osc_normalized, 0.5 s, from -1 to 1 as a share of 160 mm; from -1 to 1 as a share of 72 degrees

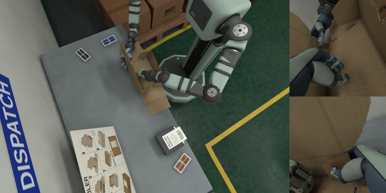R 529 -21 46, 3 97 -26, 100 -3 0, 8, tips 14 37 101, 17 58 104, 4 57 105, -11 57 102. L 479 74 16, 1 -1 -100, -38 92 -2, 16, tips 13 -27 105, 18 -56 106, 4 -54 105, -10 -55 102. Base. Camera 691 458 977, -16 -26 -95, -89 45 3

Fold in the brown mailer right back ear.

[-0.037, -0.096, -0.015, 0.000, 0.000, 0.000, -0.03, -0.009, -0.154, 0.023, 0.007, 0.048, 0.006, -0.001, 0.053, 0.005, -0.001, 0.042, 0.003, 0.001, -0.002, 0.000, 0.000, 0.000, 0.000, 0.20, 0.000, 0.010, -0.004, 0.000, 0.009, -0.006, 0.000, 0.000, 0.000, 0.000, 0.000, 0.000, 0.000, 0.000, 0.000]
